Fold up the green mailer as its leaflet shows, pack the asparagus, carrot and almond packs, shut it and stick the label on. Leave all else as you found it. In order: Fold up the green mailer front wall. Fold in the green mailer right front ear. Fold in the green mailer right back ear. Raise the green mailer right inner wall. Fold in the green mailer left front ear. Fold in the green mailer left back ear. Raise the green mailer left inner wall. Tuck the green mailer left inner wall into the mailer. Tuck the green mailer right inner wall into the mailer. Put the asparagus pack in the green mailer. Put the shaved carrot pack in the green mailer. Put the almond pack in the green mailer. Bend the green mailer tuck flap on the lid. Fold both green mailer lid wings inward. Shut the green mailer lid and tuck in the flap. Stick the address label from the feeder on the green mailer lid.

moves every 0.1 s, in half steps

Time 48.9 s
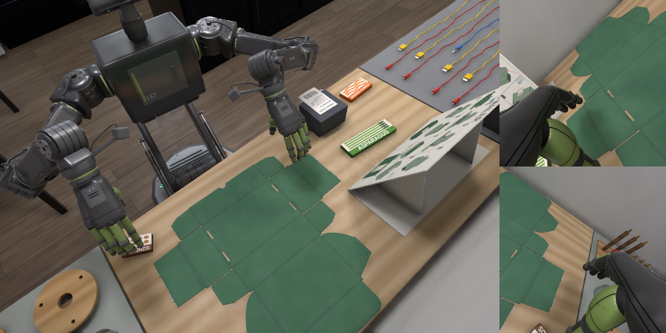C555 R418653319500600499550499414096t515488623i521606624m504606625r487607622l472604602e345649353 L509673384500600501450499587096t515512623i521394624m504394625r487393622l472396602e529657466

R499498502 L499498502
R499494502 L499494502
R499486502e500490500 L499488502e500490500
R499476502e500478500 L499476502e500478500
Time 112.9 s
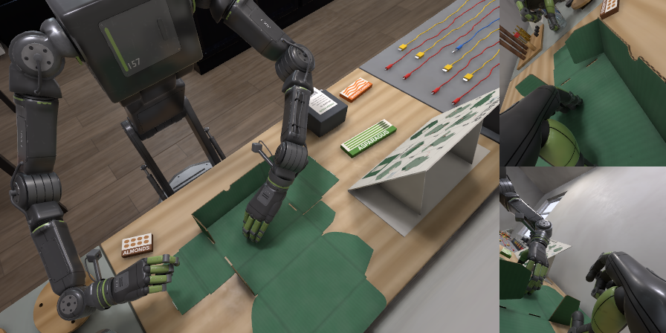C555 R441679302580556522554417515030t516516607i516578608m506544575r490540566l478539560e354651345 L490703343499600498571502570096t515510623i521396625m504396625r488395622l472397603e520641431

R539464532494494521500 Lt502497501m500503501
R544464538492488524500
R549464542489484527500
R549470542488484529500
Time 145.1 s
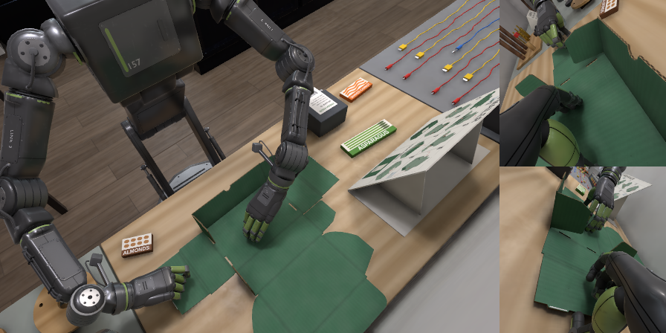C555 R433703299525596512587472541031t516516607i516578607m506544575r490540566l478539560e356641334 L490703343500600498572502570096t516509623i521396625m504395625r488395622l472397603e520641431

R499484502517500465500
R497482500515502464500
R497482500515506466500
R499478502514508468500
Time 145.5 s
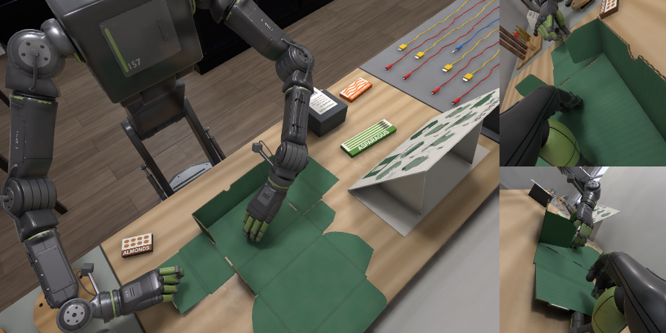C555 R433700299548585522577447535030t516516607i516578607m506544575r490540566l478539560e359645336 L490703343499600498572502570096t516509622i521396625m504395625r488395622l472397603e520641431

R503474502512508471500 Lm499499502
R504470505511508476500
R505468506510508477500t501501500
R508468509507508478500 Lm499499501
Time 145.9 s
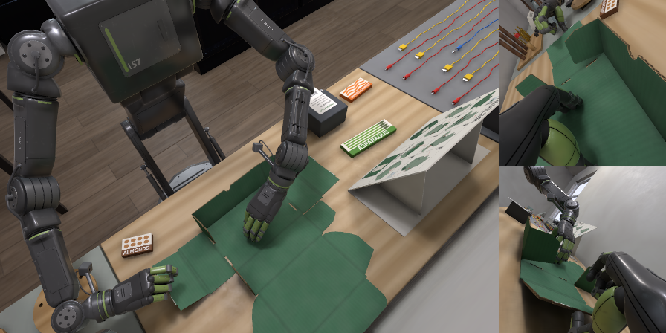C555 R434693300565572525567430525030t516516607i516578607m506544575r490540566l478539560e358647339 L490703343499600497572502570096t516509622i521396625m504395626r488395622l472397603e520641431

R511470508507508478500e490508513
R510472510509508479500
R510474510507508480500
R507486508504504488500
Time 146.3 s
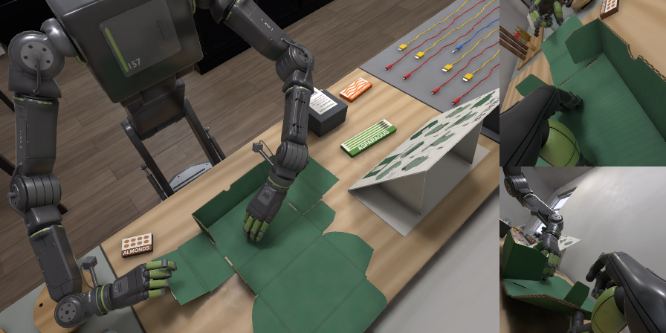C555 R436687301577559524556419518030t517516607i516578607m506544575r490540566l478539560e356650342 L490703343499600497572502570096t516509622i521396625m504395626r488395622l472397603e520641431

R503494502 Lm499499500
Rt499500500
hold
hold
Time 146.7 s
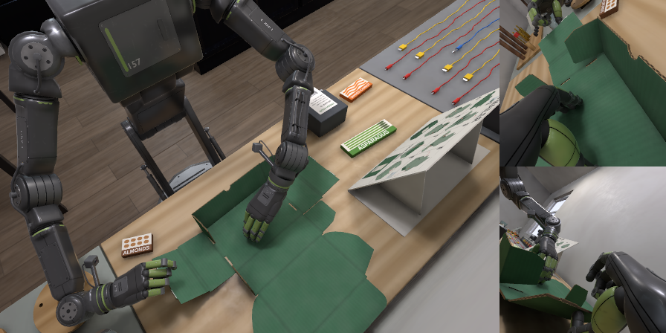C555 R437686302578558525555418517030t516516607i516578607m506544575r490540566l478539560e357650343 L490703343500600498572502570096t516509622i521396625m504395625r488395622l472397603e520641431

Lm499500501
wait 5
Rt500500499 Lt502498501
hold
R502496504
R513478510500502500500t499499499
R528456516499504502500
R539444525497502508500
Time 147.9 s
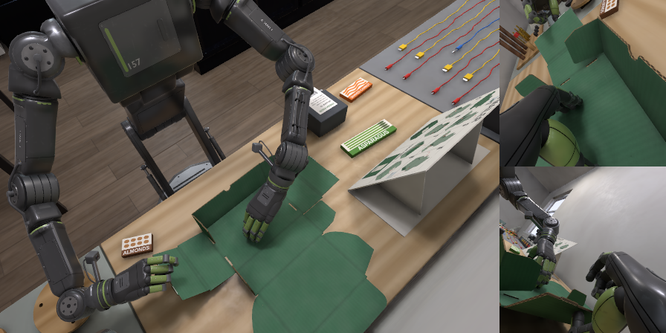C555 R440682303578558523556419516030t516516607i516578607m506544575r490540566l478539560e353650344 L490703343499600498572502570096t516509623i521396625m504396625r488395622l472397603e520641431

R547444531496498515500
R551452536494492521500
R554460538492486524500e501468466
R553470540489482527500t500499500
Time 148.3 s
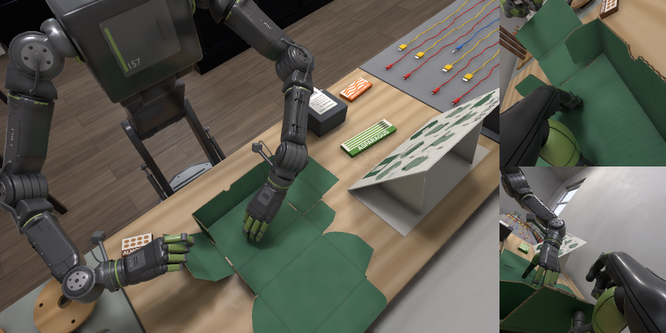C555 R450672310567570524566429524030t515516607i516578607m506544575r490540566l478539560e350645340 L490703343500600498572502570096t516509623i521396625m504396625r488395622l472397603e520641431

R549478537488482529500
R548482539487484528500
R545486539485486526500
R520490520485486526500t501500499
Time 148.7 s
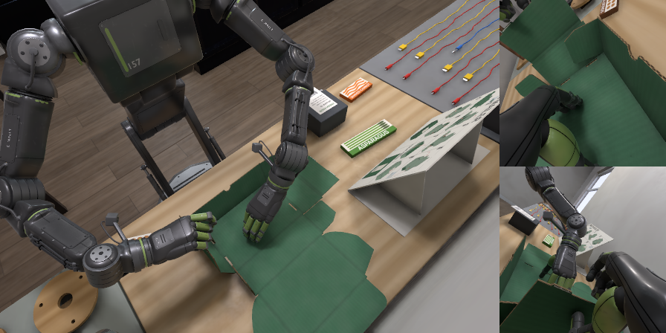C555 R460669319547585524576448539031t515515607i516578607m506544575r490540566l478539560e356639332 L490703343499600498572502570096t516509623i521396625m504396625r488395622l472397603e520641431

R489492494487486528500
R462486471485486526500
R444480458483486525500
R444474458487488520500e491456478
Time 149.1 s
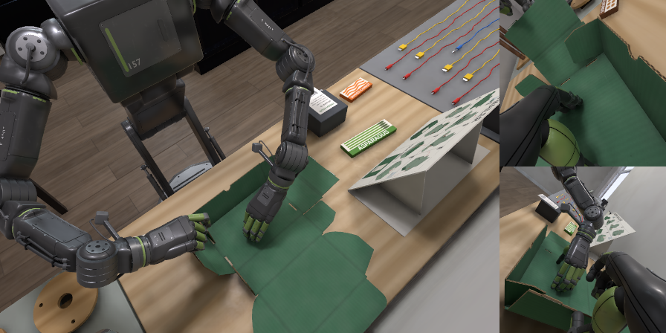C555 R452666313526595517579469552030t516516607i516578607m506544575r490540566l478539560e358631327 L490703343500600498572502570096t516509623i521396625m504396625r488395622l472397603e520641431

R452472464493492512500e489464484
R473482479495494506500t499500500
R492494494
R502498501500500500500
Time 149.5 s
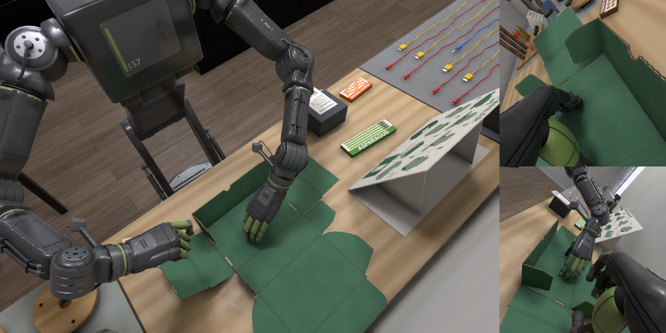C555 R445663308520597514579476557030t516516607i516578607m506544575r490540566l478539560e356626325 L490703343500600498572502570096t516509623i521396625m504396625r488395622l472397603e520641431

hold
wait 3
Lm499499502
hold
Lt503498500
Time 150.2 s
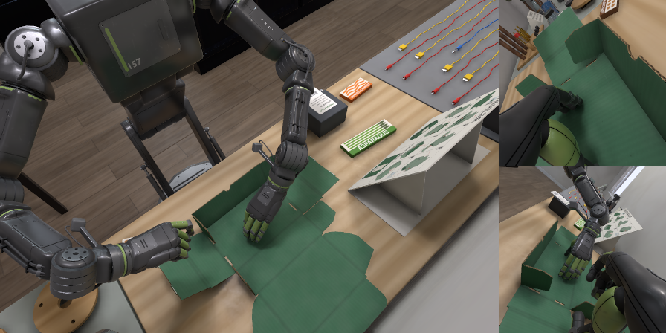C555 R445663308520597514579476557030t515516607i516578607m506544575r490540566l478539560e356626325 L490703343499600498572502570096t516509623i521396625m504396626r488395622l472397603e520641431

hold
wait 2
Lm499500500
hold
hold
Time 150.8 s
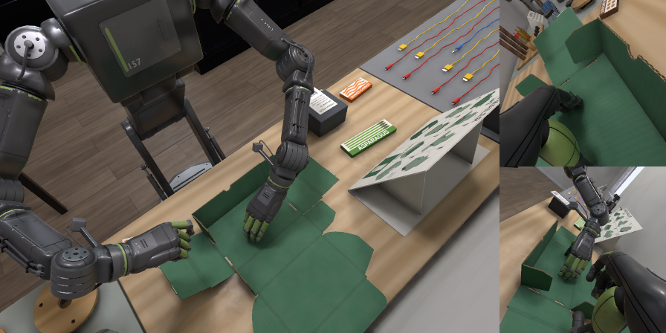C555 R445663308520597514579476557030t515516607i516578607m506544575r490540566l478539560e356626325 L490703343499600498572502570096t516509622i521396625m504395625r488395622l472397603e520641431

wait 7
Lm500501501
hold
hold
hold
hold
hold
hold
Rt501499501i500501502 Lt502498501
Rt502495508i500506510m500501511r500499505l501499501 Lm499501502
Rt503487515i502517517m499512533r499501525l502497513
Rt499478515i503523514m498541547r497527550l499509538
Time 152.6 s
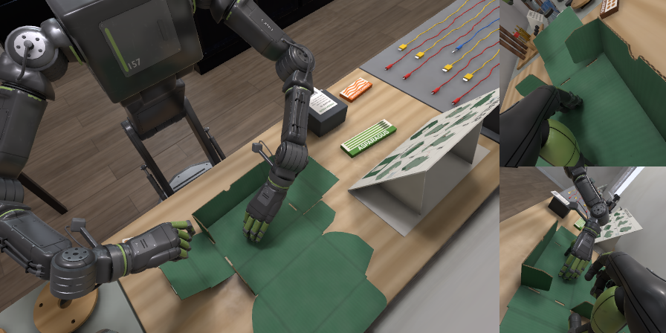C555 R445663308520597514579476557040t517511615i516586618m506544587r490538574l479538563e356626325 L490703343499600498572502570096t516509623i521396625m504396625r488395622l472397603e520641431

Rt499478509i504516507m498554539r497556550l493541547
Ri504506501m499545518r499558530l491565529
Rt499494499i503504499m500524502r500539507l494556506
Rt499497499m500513499r500517498l499526495
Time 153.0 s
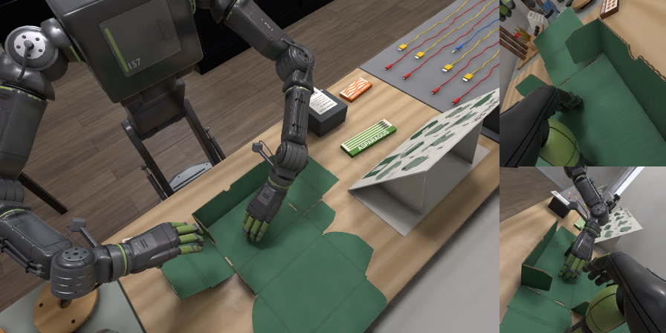C555 R445663308520597514579476557096t516490624i521603625m504598626r488596623l471595607e356626325 L490703343499600498572502570096t516509623i521396625m504396626r488395622l472397603e520641431

Rr500511498l500510495 Lm499500500
Ri500501500m500505500r500507499
Rl500504498
R506500509499500502500t500502501i500498501m500499500r500499500l501500500 L503508512504498498500t500483503i500509500m500509500r500510500l501507504
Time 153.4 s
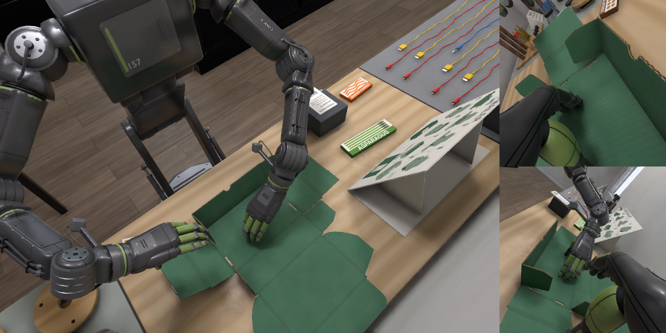C555 R445663308520597514579475556096t515488623i521606624m504606625r488607622l471604602e356626325 L490703343500600498572502570096t516509623i521396625m504396625r488395622l472397603e520641431

R519506527495498506500 L511476521504492498500t499481502i500512500m500513500r500512500l501509504e521484516
R530510543493496510500l500499501 L517440530503486500500i500512500m500513500r500512500l501509504e537470531
R535508549493496510500 L519414534500480500500t499491500i500512500m500512500r500512500l500507503
R534508551492496511500 L519420542500472500500t500502500i500503501m500501501r500507500l500507502
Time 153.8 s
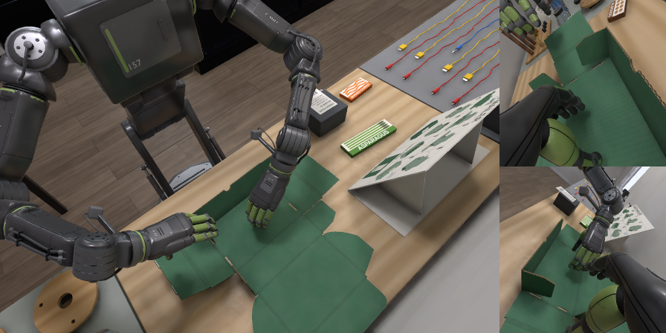C555 R451665315514598511579483559096t515490624i521604625m504605625r488605622l472603603e359626324 L493692348500600500564500576066t515491625i521410625m504409625r488409622l473406607e527636438

R533510550492496511500 L515444544500466500500t501489499i500509500m500505500r500506500l500507502
R532512547493496510500 L512466544502464501500t500500499i500504500m500505500r500505500l500507501
R533512545493496510500 L510474543502462501500t500499500i500503500m500505500r500504500
R533512545491496508500 L510474543500462500500t499503500i500501500m500505500
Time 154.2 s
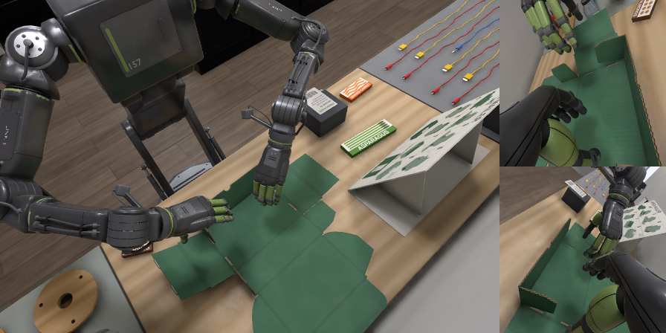C555 R458668325505600505578493562096t515490624i521604625m504605625r488605622l472603603e367628324 L496683357500600500542500591057t515488624i521417626m504415625r488417622l473415609e531633450

R529514547492496507500 L509474544500462500500t500490500i500505500m500501500
R527518548495498506500 L510472543502462501500t500499500i500501500m500502500
R524522548496498505500 L509474544502462501500
R518526546 L507478543502462501500i500498500
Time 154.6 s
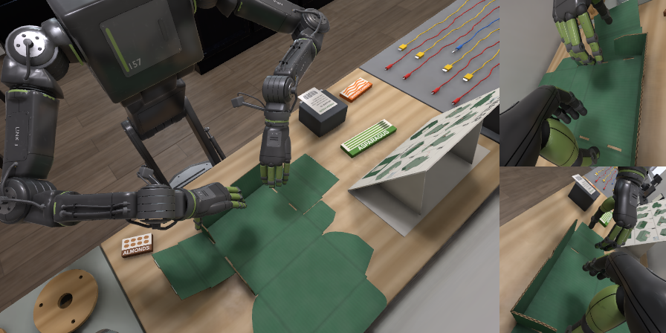C555 R464673335500600500577500564096t515490624i521604625m504605625r488605622l472603603e374630324 L498677367500600500514500599052t515486625i521419626m504417625r488418622l473416609e533632461

R513532542 L500484540503462500500m500501500
R511536536 L494492538503462500500
R503546525e506516509 L489500534503462502500
R501550516500500500500 L485504534505462504500
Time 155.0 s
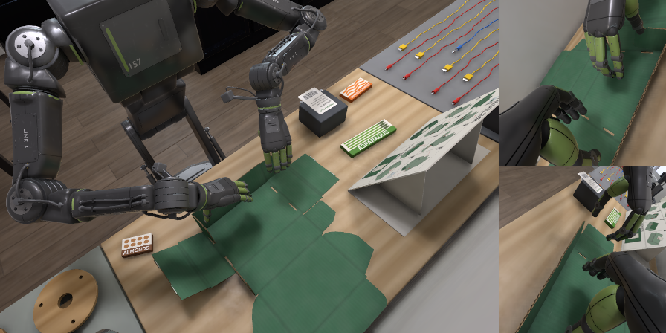C555 R467681343500600500577500564096t515490624i521604625m504605625r488605622l472603603e376634327 L498675376499600501484498599055t515488625i521418626m504418625r488418622l473416609e531634466

R500554507 L483504532506462502500
R496554505 L485504534506462502500
R496552505 L483506535506464502500
R498544503 L483506535506464502500
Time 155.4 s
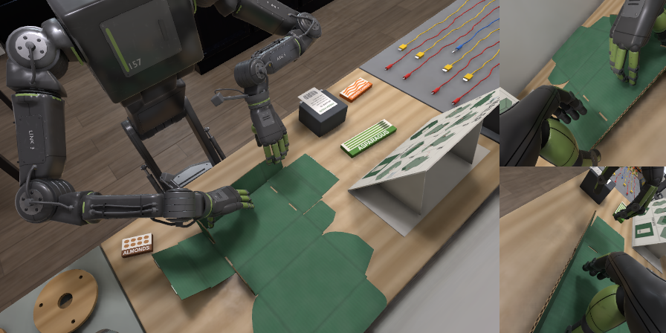C555 R467694344499600500577500564096t515490624i521604625m504605625r488605622l472603603e376639330 L494676383496600505457494590055t515488625i521418626m504418625r488418622l473416609e528639466

R499522502 L483506535506464502500
L483506535504462501500
L485504534504462501500
R497498500 L484504531505466504500e482522491
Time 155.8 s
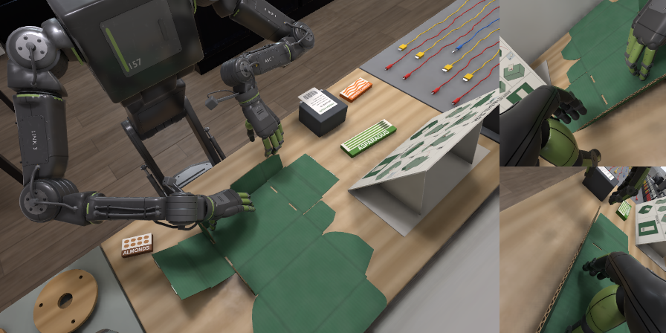C555 R467697344499600500577500564096t515490624i521604625m504605625r488605622l472603603e376640331 L491678391493600506433491574055t515488625i521418626m504418625r488418622l473416609e523645465

L487504528505470504500e486518492
L490504523504478501500
L493502512503490500500
L498498503
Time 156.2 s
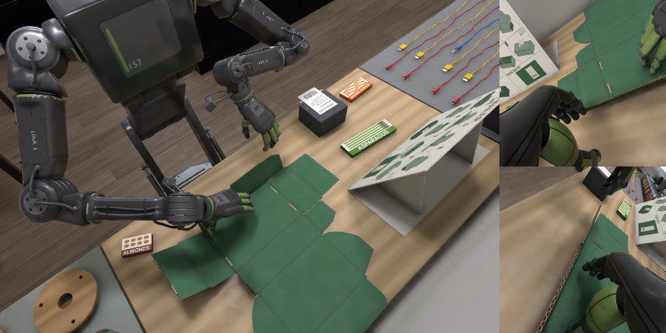C555 R467697344500600500577500564096t515490624i521604625m504605625r488605622l472603603e376640330 L489679395490599508422488561055t515488625i521418626m504418625r488418622l473416609e520648464

L500498500500500500500
hold
R499502502 L497506500498498496500
R498512503 L494524501493494490500
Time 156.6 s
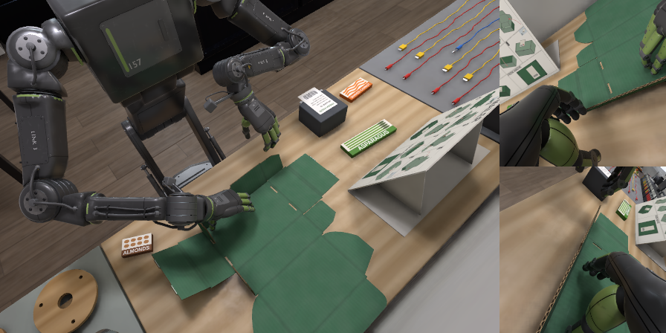C555 R467697344500600500577500564096t515490624i521604625m504605625r488605622l472603603e376640331 L489679395492599507421489561055t515488625i521418626m504418625r488418622l473416609e520649464

R495522506 L493544500486490482500
R494526508 L490556500484486475500
R495522506 L491556498484486475500
R495514504 L498550496486488479500
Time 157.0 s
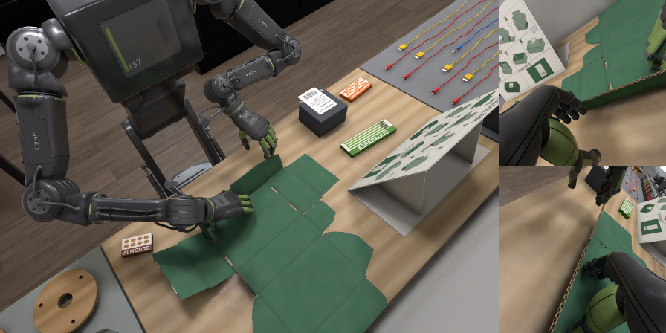C555 R466701345501600500577499564096t515490624i521604625m504604624r488605622l472603603e376642332 L488691394508600496416509554054t515488625i521418626m504418625r488418622l473416609e513654466

L513536492489490484500
R496512502 L536518485493496492500e512490501
Rm501501501 L548502473e526478495
Rm501501502 L547496461502500504500
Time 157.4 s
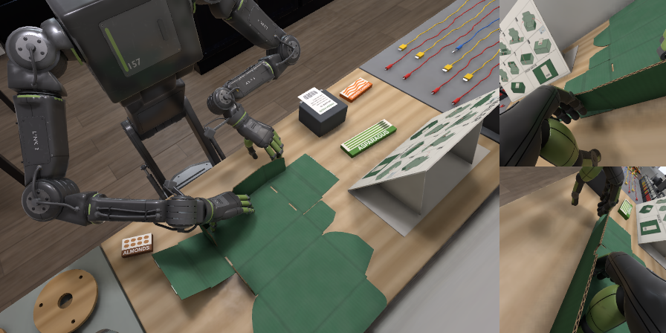C555 R466701345501600501577498564096t515490624i521604625m504604624r488605622l472603603e376642332 L494696391515598491415518550054t515488625i521419626m504418625r488418622l473416609e514653467

L533494450504500508500
L516492442506500512500i500499499
L503492440509500514500
Rm500502501 L486492442509500514500
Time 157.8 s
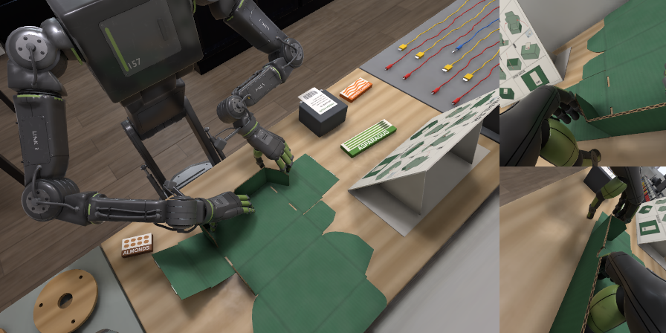C555 R466701345502600501577498564096t515489624i521604625m504603625r488605622l472603603e376642332 L499695379507600496414508550054t515488625i521419625m504418625r488418622l473416609e515653458

L478492453508502513500t500499500i501500500r500505500l500505500e490504447
L480494470504504508500t500492499i500504500m500502499e495500464
Rm500503501 L485496484502508504500t501486498i500508500m500504499r500506500l500505500
L486498489500510500500t501479496i500512499m500506499r500504500l500503500
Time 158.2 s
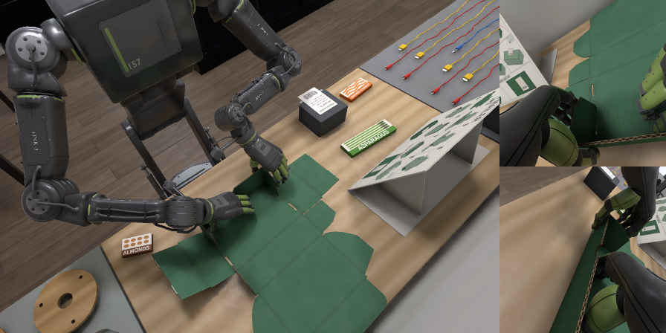C555 R466701345502600501577498564096t515489624i521604625m504604625r488605622l472603603e375642332 L495694371500600500415500552047t514483624i521421625m504420625r488422622l473421609e513654449

Rt499500500 L487498490500514500500t503480496i500512499m500506499
L486498492499518502500t504481496i500512498m500507499r500503500l500503500
R495514504 L486496492497522500500t506483496i500510498m500507499r500506500l500506500
L484496491498522499500t506484497i500509499m500507500r500507500l500507500
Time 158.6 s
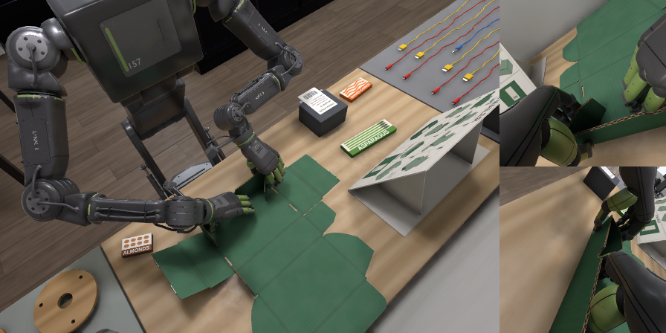C555 R467701345502600501577498564096t515489624i521604625m503604626r488605622l472603603e375642332 L491695370500600500423500563025t512470622i521433624m504428624r488427622l472425609e514653449

Rm501504500 L483496492498522499500t506486497i500507499m500505500r500506500l500506500
L484496495497522500500t506486496i500506499m500505500r500505500l500505500
L485496496499520502500t505486496i500506499m500505500r500505500l500505500
L486496499500512500500i500506499r500504500l500505500
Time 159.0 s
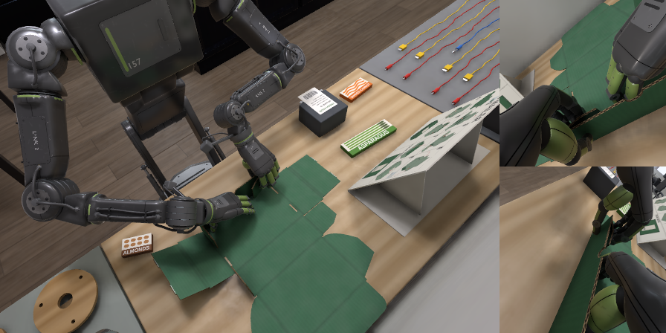C555 R467701344502600501577498564096t515490624i521604625m503604625r488605622l472603603e376642332 L488695369500600501434499575011t515463621i521440623m504435624r488434622l472432610e516652450

L488496499498506499500t503489497i500505499m500504500r500504500l500504500
Rm502504500 Lt503489497i500506499m500504500r500504500l500504500
L496496499i500507498l500503500
Lt503489497i500508498m500503500r500503500l500503500
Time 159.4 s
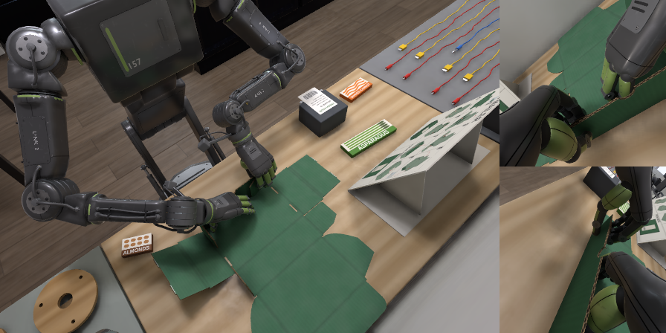C555 R467701344502600501577498564096t515489624i521604625m504604625r488605622l472603603e376642332 L487694369500600500436500576005t515461621i521441624m504440624r488439622l472437610e516652450

Lt503488496i500509497m500503499r500503500l500503500
Li500510497r500503500
Lt503487496m500503500l500502500
Rm502505500 Li499511497m500503500r500502500
Lt504486495l500502500
